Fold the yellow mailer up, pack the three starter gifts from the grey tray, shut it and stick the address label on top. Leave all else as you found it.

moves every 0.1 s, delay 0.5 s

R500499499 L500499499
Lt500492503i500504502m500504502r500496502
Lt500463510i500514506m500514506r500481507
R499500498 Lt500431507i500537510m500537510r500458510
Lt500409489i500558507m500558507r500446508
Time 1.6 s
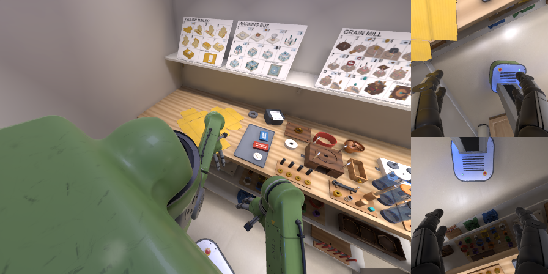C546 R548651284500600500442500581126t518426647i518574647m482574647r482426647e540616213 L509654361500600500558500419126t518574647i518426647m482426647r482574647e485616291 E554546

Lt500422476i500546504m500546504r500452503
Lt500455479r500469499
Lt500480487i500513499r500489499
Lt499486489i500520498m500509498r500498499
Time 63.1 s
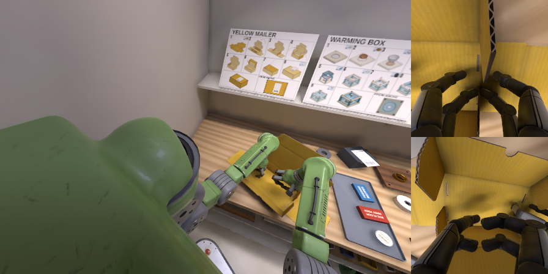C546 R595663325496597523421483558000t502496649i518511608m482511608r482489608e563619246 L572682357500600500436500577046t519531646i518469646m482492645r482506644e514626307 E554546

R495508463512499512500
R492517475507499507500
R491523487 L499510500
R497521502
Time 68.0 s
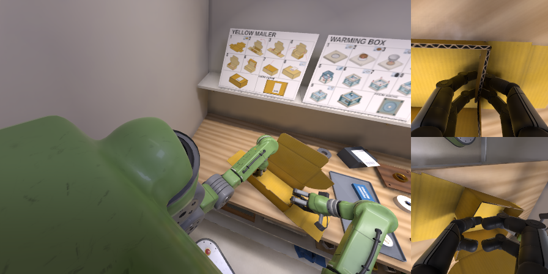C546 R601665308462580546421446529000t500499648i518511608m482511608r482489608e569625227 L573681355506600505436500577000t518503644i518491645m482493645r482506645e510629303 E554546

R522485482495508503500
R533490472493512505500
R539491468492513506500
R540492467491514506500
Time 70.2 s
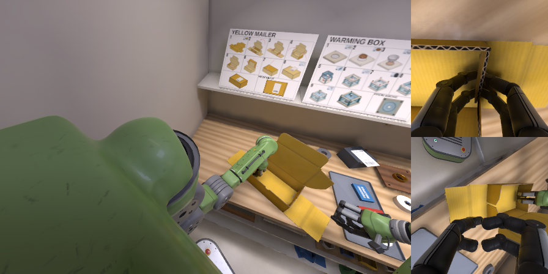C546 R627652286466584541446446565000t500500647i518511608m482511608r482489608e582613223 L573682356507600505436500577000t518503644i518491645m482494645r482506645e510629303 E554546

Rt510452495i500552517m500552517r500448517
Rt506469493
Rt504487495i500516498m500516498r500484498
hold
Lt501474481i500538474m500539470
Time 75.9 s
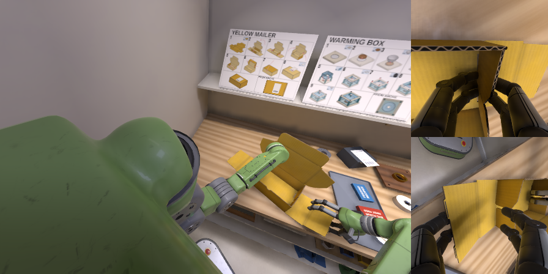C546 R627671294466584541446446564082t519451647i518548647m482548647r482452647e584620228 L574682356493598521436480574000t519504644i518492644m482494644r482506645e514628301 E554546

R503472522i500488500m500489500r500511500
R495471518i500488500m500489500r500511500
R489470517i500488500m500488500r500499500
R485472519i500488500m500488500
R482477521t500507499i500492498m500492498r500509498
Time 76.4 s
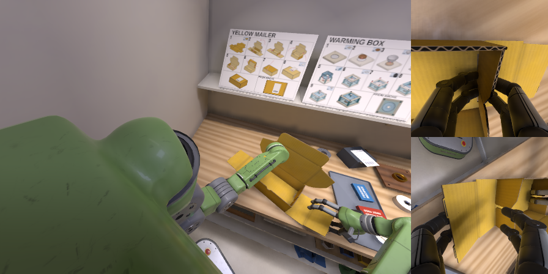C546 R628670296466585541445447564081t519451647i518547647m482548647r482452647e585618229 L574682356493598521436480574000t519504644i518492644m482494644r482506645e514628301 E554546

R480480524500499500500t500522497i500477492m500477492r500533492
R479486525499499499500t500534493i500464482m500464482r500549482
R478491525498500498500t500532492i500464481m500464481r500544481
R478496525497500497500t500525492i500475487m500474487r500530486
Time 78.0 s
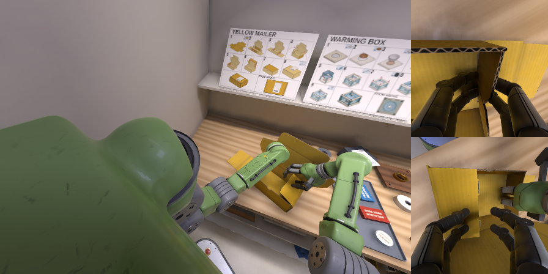C546 R604656330476593527439464570036t518475647i518527648m482527648r482471649e575608251 L574681355493598521436480574000t519505644i518492644m482494644r482506645e514627300 E554546

R508483491
R517468481r500501500
R526466472
R531474466
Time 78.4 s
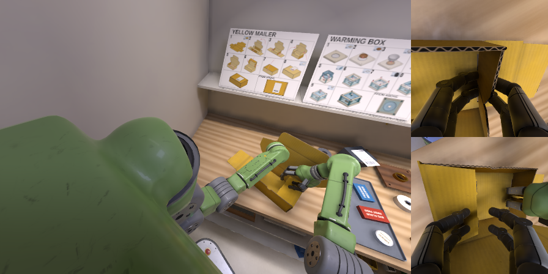C546 R604661330478594526438466570033t518476647i518524647m482524647r482473647e574609251 L574681356493598521436480574000t519505644i518493644m482494644r482506645e514627301 E554546

R534481463
R535486461
R536492461
R536499461
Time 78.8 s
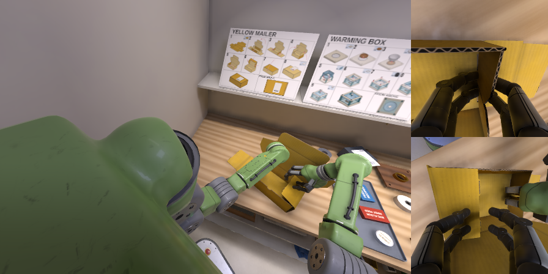C546 R607654326478594526438465570032t518476647i518524647m482524647r482475647e576608249 L574681355493598521436480574000t519505644i518493644m482494644r482506645e514627300 E554546

R533510463
R527520470
R512532488
R495536506e500510499 Le498508498
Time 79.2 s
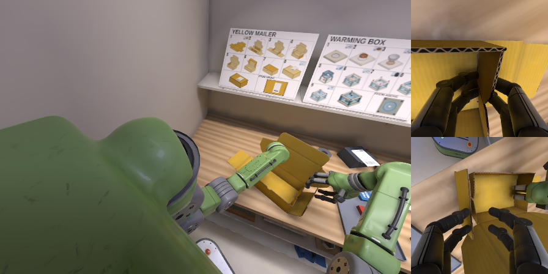C546 R620645311478594527438465570033t518476647i518524647m482524647r482475647e581604242 L574681356493598521436480574000t519505644i518493644m482494644r482506645e514627301 E554546

R483523518
R479506524
R478497526501500500500
R478496526502500502500
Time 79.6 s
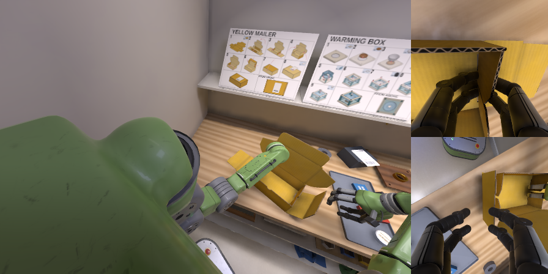C546 R634649296477594527438465570033t518476647i518524647m482524647r482475647e587605235 L574681356493597521436479574000t519505644i518493644m482494644r482506645e514627301 E554546

R478497525504500504500
R479499525506500505500
R479503524507500506500
R481508522508500507500
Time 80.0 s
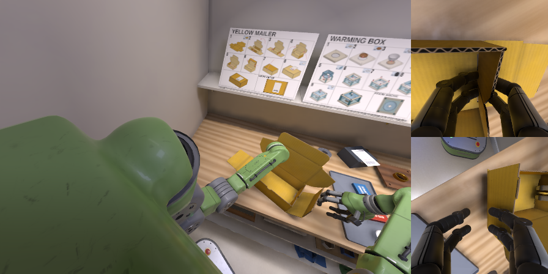C546 R630658301477594526438465570032t518476647i518524647m482524647r482475647e584607236 L574681356493597521436479574000t519505644i518493643m482494644r482506645e514628301 E554546

R488516514i500501500
R495522505501500501500 L498510499500500500500
R494522499494500495500 L498509500498500498500
R491520497488500489500i500500499r500501499 L498507501496500496500
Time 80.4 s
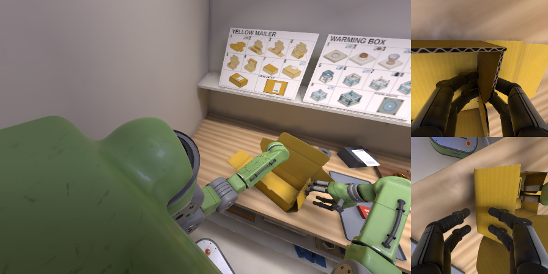C546 R619657313472590532440457568032t518476647i518523647m482524647r482475647e581608240 L574681356493597521436479574000t519505644i518493643m482494644r482506645e514628301 E554546

R489518497485500486500i500499499 L497505501495500495500
R487524497483500486500m500498500 L497503502495500496500
R492520500483500485500 L497502502495500496500
R495520500483500486500i500498500 L498501501495500495500
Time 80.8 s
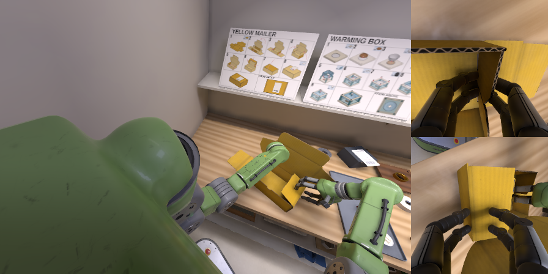C546 R615662318467587537443450565033t518476647i518525647m482524647r482475647e581610241 L574681356493598521436480574000t519505644i518493643m482494644r482506645e514628300 E554546

R497519500487500489500m500497499 L498499501495500495500
R498516500492500492500t501500499 L499498501495499495500
R499510499i500498501m500497500 L499498500
L500499499499500499500
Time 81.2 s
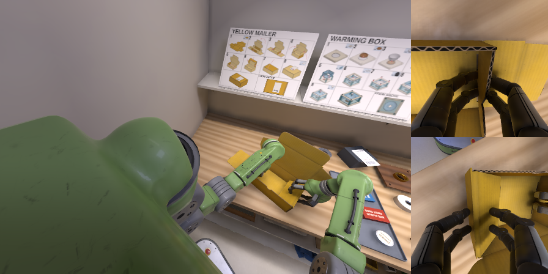C546 R611670316483597520436474572034t518476647i518525646m482526647r482476646e574612244 L573681356499599515435488575000t519504644i518492644m482494644r482506645e512628301 E554546

Rt500501500
Ri500499500 Lt499473483i500540471m500539470
Rm500499500
hold
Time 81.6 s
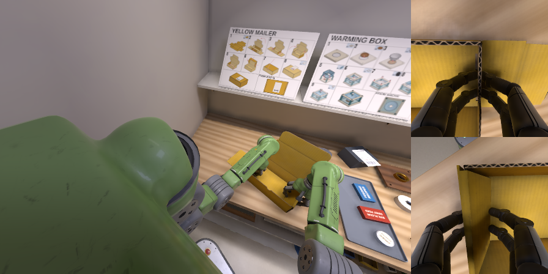C546 R610678316498600501434498575033t518476647i518524646m482524646r482476646e570612249 L572680356506600507434498575000t519504644i518492644m482494645r482506645e510628302 E554546

Rt500505500r500504500 Li500541470
R500501498
R501501497t500499500r500501500
R501500497t500508497i500485495m500486495r500512496
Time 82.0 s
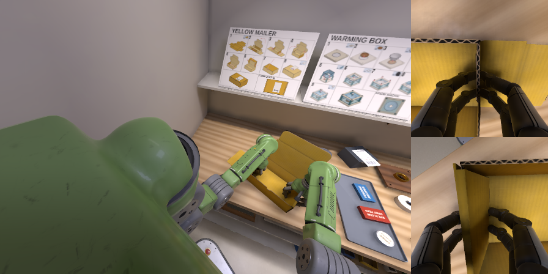C546 R610679316500600500434499575032t519476646i518523647m482523647r482476646e570612249 L572680356506600506434499575000t519504644i518492645m482494645r482506645e510628302 E554546

R501500497t500517493i500472489m500473489r500524490
R502500497t500524489i500465482m500465482r500533483
R501499497i500473486m500473487r500529485
R501499497t500517493i500480491m500480491r500525488
Ri500480491r500525488 Li500541469
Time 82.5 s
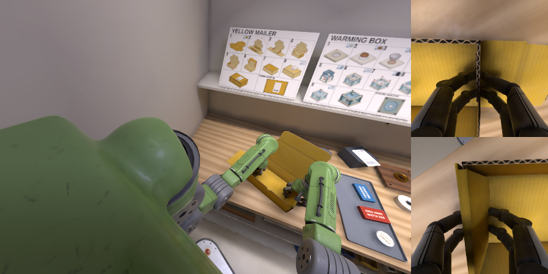C546 R610679315500600500434499575030t519478647i518523647m482523647r482478647e570613249 L572680356506600506434499575000t519503644i518491645m482494645r482506645e510627302 E554546

Ri500479490
Ri500478488m500479489
hold
hold
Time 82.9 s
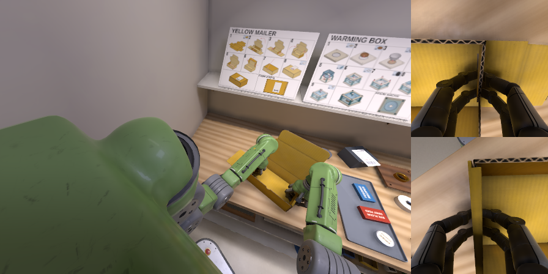C546 R611679314500600500434500575004t519488643i518508642m482508641r482488642e570613248 L572680356506600506434499575000t519504645i518492645m482494645r482506645e509627302 E554546

hold
hold
R499499497
Li500541468r500461471
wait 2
Rt500509495i500487494m500488494r500515493
Rt500501500i500499500m500499500r500502500
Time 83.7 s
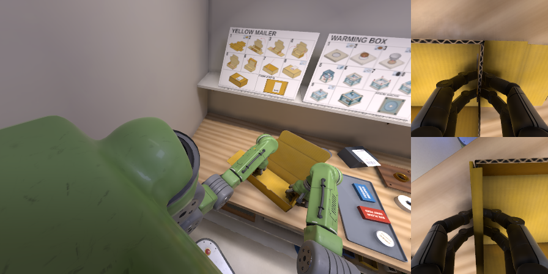C546 R611679314500600500434499575004t519489644i518509643m482509643r482489643e570613248 L572680356506600506434499575000t519504645i518492645m482494645r482506645e510627302 E554546

Rt500499500i500501500m500501500r500499500
hold
R500494498i500499499r500501499
R500485498
R499483498m500498499
R499489499t500501499i500497499
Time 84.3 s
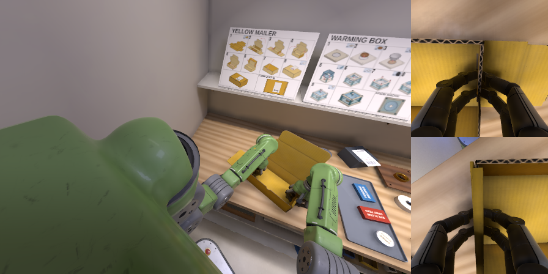C546 R611679314500600500434499575006t519488644i518510644m482510643r482488644e570613248 L572680356506600506434499575000t519504645i518492645m482494645r482506645e509628302 E554546

Rm500497499r500502499
Ri500496499
Rt500502500m500496499
R500500499t500497502i500502502m500503502r500498502
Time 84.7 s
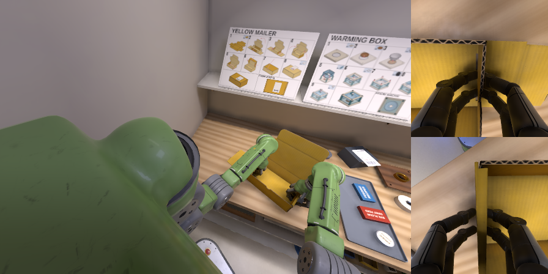C546 R611676313500600501434499575008t519488644i518511644m482511643r482488644e570613248 L572680356506600506434500575000t519504645i518492645m482494645r482506645e509628302 E554546

R500503499t500500501i500498500m500499500r500503500
R500505499 Li500541467r500461472
R499505499t500502500i500495499m500496499r500505499
R499505498t500502500i500496499r500505499
R499506498
